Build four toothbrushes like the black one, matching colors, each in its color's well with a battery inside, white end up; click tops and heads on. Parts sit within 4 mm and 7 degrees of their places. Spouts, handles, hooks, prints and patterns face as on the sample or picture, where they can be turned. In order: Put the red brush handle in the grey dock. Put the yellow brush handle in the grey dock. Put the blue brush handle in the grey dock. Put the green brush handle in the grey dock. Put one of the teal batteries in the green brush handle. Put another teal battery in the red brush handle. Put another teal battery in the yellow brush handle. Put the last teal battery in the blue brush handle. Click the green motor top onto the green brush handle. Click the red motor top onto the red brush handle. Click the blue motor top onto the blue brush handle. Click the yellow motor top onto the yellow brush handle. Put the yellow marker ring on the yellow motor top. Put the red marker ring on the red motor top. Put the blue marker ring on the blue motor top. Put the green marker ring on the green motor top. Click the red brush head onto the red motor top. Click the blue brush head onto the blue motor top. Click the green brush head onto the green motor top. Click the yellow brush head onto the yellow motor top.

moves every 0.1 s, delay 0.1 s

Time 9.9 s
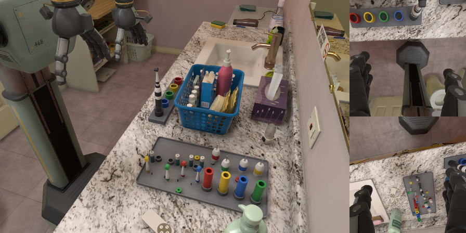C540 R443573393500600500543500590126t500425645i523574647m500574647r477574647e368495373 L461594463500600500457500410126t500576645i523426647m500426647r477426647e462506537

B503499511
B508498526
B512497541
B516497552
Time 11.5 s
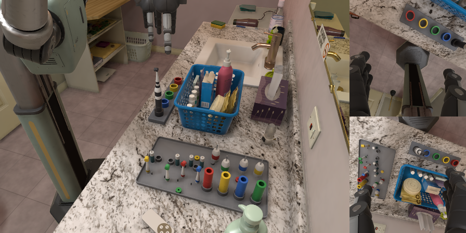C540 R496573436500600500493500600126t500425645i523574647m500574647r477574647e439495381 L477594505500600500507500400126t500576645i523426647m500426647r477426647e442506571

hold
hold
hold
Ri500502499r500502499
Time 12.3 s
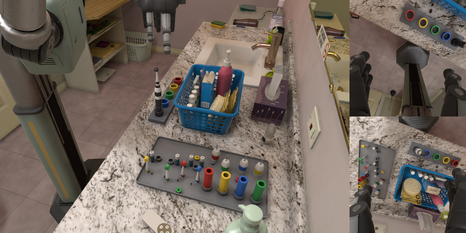C540 R495573435501600500493500600126t500425645i523585641m500574647r477585641e439495381 L476594505500600500506500400126t500576645i523426647m500426647r477426647e442506571

hold
hold
hold
R498499500
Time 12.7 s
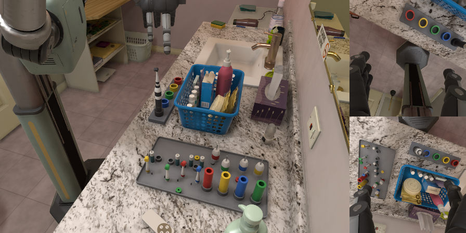C540 R495573435501600500493500600126t500424645i523602630m500574647r477602630e439495381 L477594505500600500506500400126t500576645i523426647m500426647r477426647e442506571

R499501497t500504500m500497500 L495497503
R502506491t500507500m500493500 L490494508
R505511485500501500500t500510500m500491500 L485491512
R506514482t500510500m500490500 L481489516
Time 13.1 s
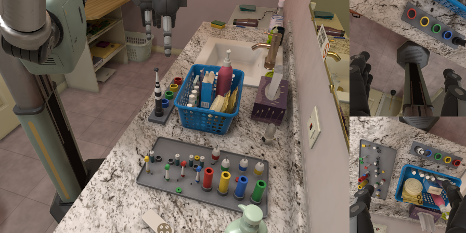C540 R496575433501600500494500600121t500429645i523602629m500568647r477602629e440496380 L474592507500600500506500400126t500576645i523426647m500426647r477426647e440506573

R507515481500501500500t500509500m500490500 L478487518
R507515480500502500500t500508500m500489500 L476486520
R507515480t500507499m500489499 L475485521
R507514481500501499500t500506499m500489499e508514486 L475485520
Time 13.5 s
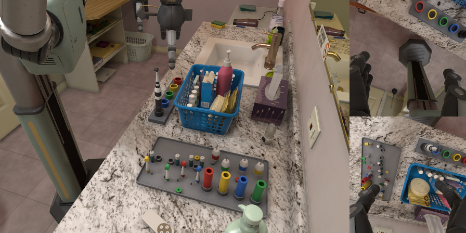C540 R500582424500600500496500600098t500440646i523602629m500555647r477602629e441500375 L465587515501600500507500400126t500576645i523426647m500426647r477426647e431506581

R507515480500502499500t500506500m500490500e509516485 L476486520
R507515480501502500500t500507500m500489500 L478487518
R507515480500502500500t500508500m500489500 L480488516
R508514480500502500500t500509500m500488500 L483490514e481502510
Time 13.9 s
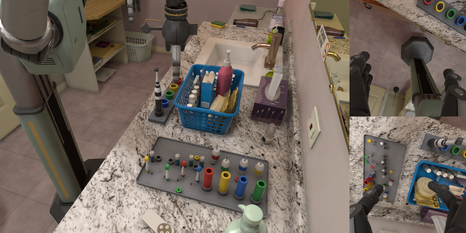C540 R503588416500600501499499600078t500447645i523602629m500542646r477602629e444506368 L455581524501600500506500400126t500576645i523426647m500426647r477426647e420508590

R507514481500502500500t500509500m500488500 L488493510
R507515480500502499500t500509500m500489500 L494496505
R508515480500502499500t500509500m500495500
R508515479500502500500t500509500m500496500 L499500499
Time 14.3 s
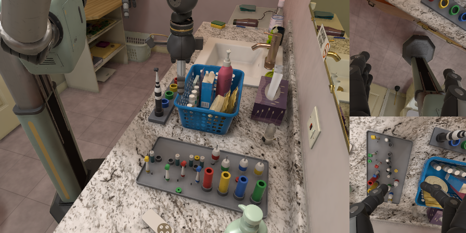C540 R507595407501600501502499600055t500456645i523602629m500529647r477602629e445510364 L451579527501600500506500400126t500576645i523426647m500426647r477426647e414509594

R507515480500502500500t500510500
R507514481501502500500t500511500e505514490
R507514481501502500500t500503499m500494499e505516489
R507515480500502500500t500513496i500496503m500478493r500496503
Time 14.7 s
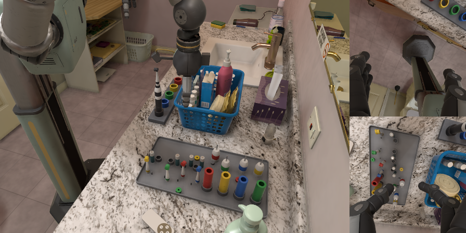C540 R511602398500600502505498600042t500467645i523602629m500527646r477602629e446515360 L451579527500600500506500400126t500576645i523426647m500426647r477426647e414509593

R507515480500502499500t500503499i500501500m500501500r500501500
R507514480500502499500t500504500m500501501 L499499500
R507514480500503500500t500499501m500512503
R507514481t500500501e506515494
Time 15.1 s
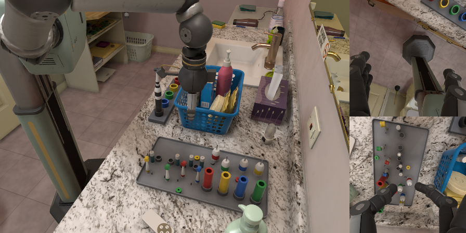C540 R515608389501600502508497600031t500472644i523602629m500521646r477602629e447520356 L451579527500600500506500400126t500576645i523426647m500426647r477426647e414509593

R507515481500502500500e506518492
R507515480500502500500
R508515480500502499500
R507514481500502499500
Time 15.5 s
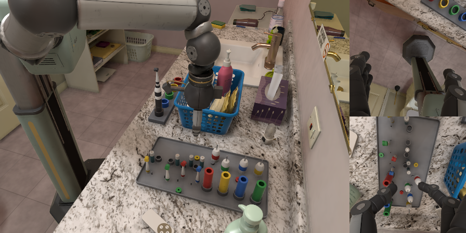C540 R518615381500600503511497599037t500472645i523603629m500526646r477603629e449526353 L451579527500600500506500400126t500576645i523426647m500426647r477426647e414509593

R507514481500502500500e506515496
R507514481
R507516481500501500500
R508515482500502499500
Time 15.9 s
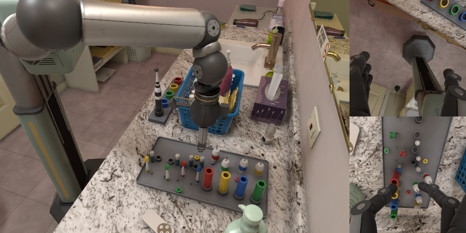C540 R522622372500600503513497599037t500472645i523603629m500526646r477603629e451532351 L451579527500600500506500400126t500576645i523426647m500426647r477426647e414509593

R506516482e506516497
R506517483e507518497
R504518486500501500500e507516499
R503517491e506515499
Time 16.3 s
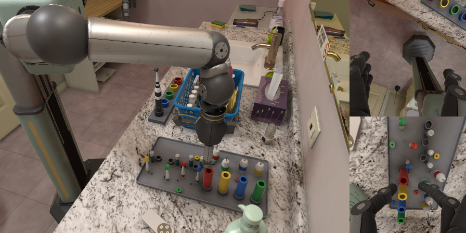C540 R526631364500600504515496599037t500472645i523603629m500526646r477603629e454539350 L451579527500600500506500400126t500576645i523426647m500426647r477426647e414509593

R502513495e504512499
Re503506500
hold
hold
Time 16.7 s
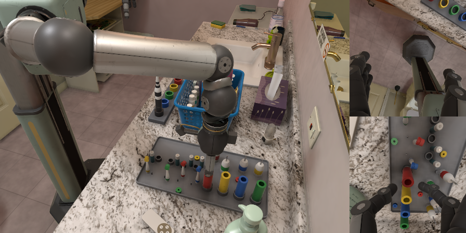C540 R527634362500600504516496599037t500472645i523603629m500526646r477603629e455543349 L451579527500600500506500400126t500576645i523426647m500426647r477426647e414509593

hold
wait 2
R498498501 L498499501
hold
hold
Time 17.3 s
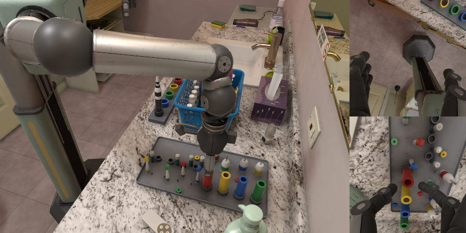C540 R526634362500600503516496599037t500472645i523603629m500526646r477603629e455543349 L451579527500600500506500400126t500576645i523426647m500426647r477426647e414509593

hold
hold
R501508501
R503517501
R503521500
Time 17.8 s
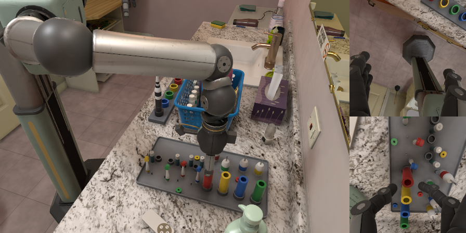C540 R526635363501600504516496599037t500472645i523603629m500526646r477603629e455543349 L451579527500600500506500400126t500576645i523426647m500426647r477426647e414509593

R501518501t500501500m500499500e505515500
R499511501t500504500m500496500e502513498
hold
R498499500t500504500m500496500
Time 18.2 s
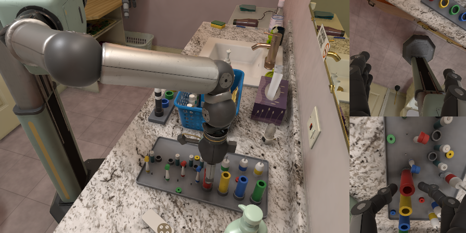C540 R528644363500600504516496599035t500473645i523603629m500525646r477603629e457549349 L451579527500600500506500400126t500576645i523426647m500426647r477426647e414509593

Rt500504500m500496500
R499499501t500504500m500496500
Rt500504500m500496500
Rt500504500m500496500
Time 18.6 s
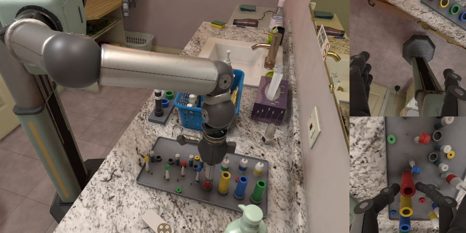C540 R527644362500600504516496599025t500477645i523603629m500520646r477603629e457549349 L451579527500600500506500400126t500576645i523426647m500426647r477426647e414509593

R499498500t500499500m500499500
R499490500t500505498i500498502m500492497r500498502
R499479501t500511496i500494505m500483493r500494505
R499463502t500516494i500494505m500477490r500494505
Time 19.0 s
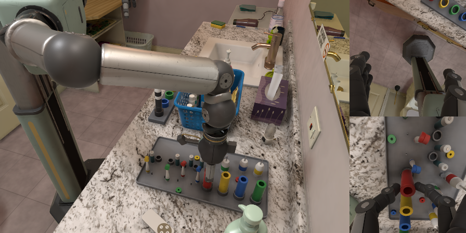C540 R527642362500600503516496599022t500479645i523603629m500519646r477603629e457548349 L451579527500600500506500400126t500576645i523426647m500426647r477426647e414509593

R499450502500499500500i500494505r500494505
R498441505500497500500i500494505r500494505e497473508
R498440512500496500500i500494505r500494505e498465514
R496447525499497500500i500493505r500493505e499463518
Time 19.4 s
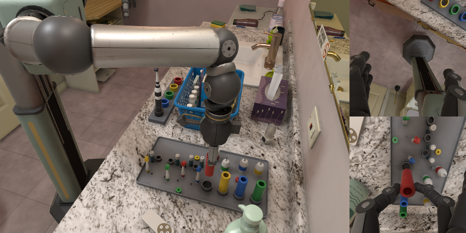C540 R527623363501600504514496599019t500480644i523596635m500517646r477596635e454540350 L451579527500600500506500400126t500576645i523426647m500426647r477426647e414509593

R494458537499497500500e500467519
R491470551500496501500e501471520
R490479560500496501500i500497502r500497502e504477521
R490484564500495500500e508483521
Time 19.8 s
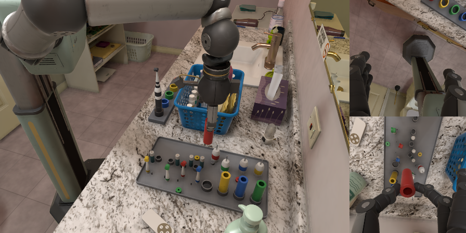C540 R525603382501600503507497600019t500480644i523589640m500517646r477589640e453523359 L451579527500600500506500400126t500576645i523426647m500426647r477426647e414509593

R490486565501495500500e508482525
R490486565501495500500e508480529
R489485565500495500500e511483531
R489485565500494500500e513487532
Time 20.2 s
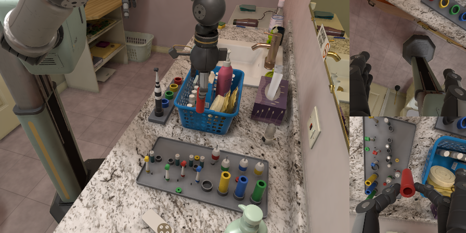C540 R521598406501600503501497600019t500480644i523587641m500517646r477587641e456517367 L451579527500600500506500400126t500576645i523426647m500426647r477426647e414509593

R490486564501494500500e513489535
R490485565501494500500e510487540
R490485564501494500500e506483545
R490485564501494500500e506486546 L498499500
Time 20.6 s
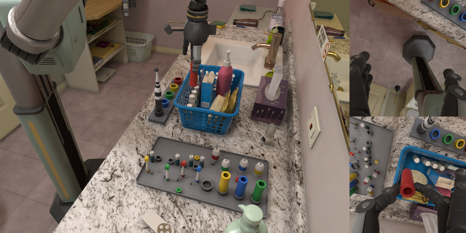C540 R517592435500600503492497600019t500480644i523587641m500517646r477587641e460511383 L451579527500600500506500400126t500576645i523426647m500426647r477426647e414509593

R490485564500495500500e507491547
R490485564500495500500e506494550
R490485564501494500500e503496552
R490486564501494500500e500497554
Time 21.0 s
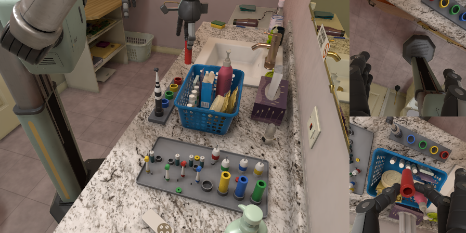C540 R513586463500600503484497599019t500480644i523587641m500517646r477587641e462506403 L451579528500600500506500400126t500576645i523426647m500426647r477426647e414509593

R490486563501495500500
R490488562500495499500
R491494557500495499500
R492506547501496500500
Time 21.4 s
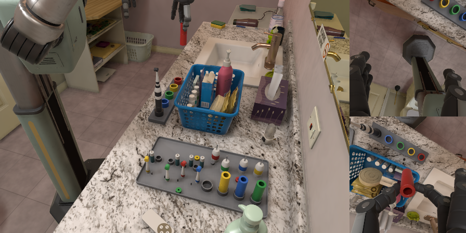C540 R509581491499600503476497597019t500480644i523587641m500517646r477587641e461505428 L451579528500600500506500400126t500576645i523426647m500426647r477426647e414509593

R494521534501497500500
R497538520501496500500
R498552508501496500500
R498561502501496500500
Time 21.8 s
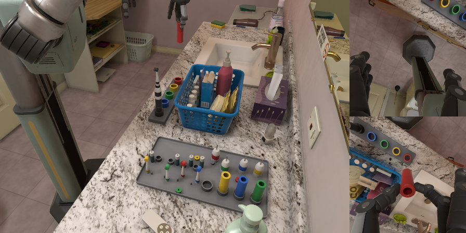C540 R507590508499600503470497595019t500480644i523587641m500517646r477587641e463512441 L451579528500600500506500400126t500576645i523426647m500426647r477426647e414509593

R499563500500497499500
R498561499500497499500
R498553499
R498540498501499500500
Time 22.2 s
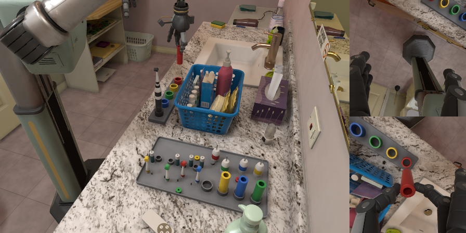C540 R507617509499600503465497594019t500480644i523587641m500517646r477587641e473525440 L451579528500600500506500400126t500576645i523426647m500426647r477426647e414509593

R499525498
R499511498
hold
hold
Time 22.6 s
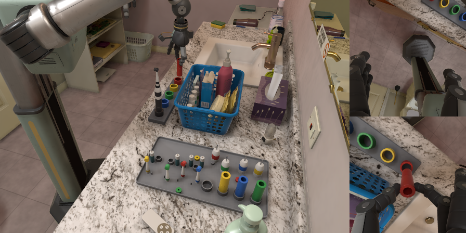C540 R507629508499600503465496593019t500480644i523587641m500517646r477587642e476532440 L451579528500600500506500400126t500576645i523426647m500426647r477426647e414509593

R499499499
R498500499
R495503498499499499500e498499503
R493506497e499500503
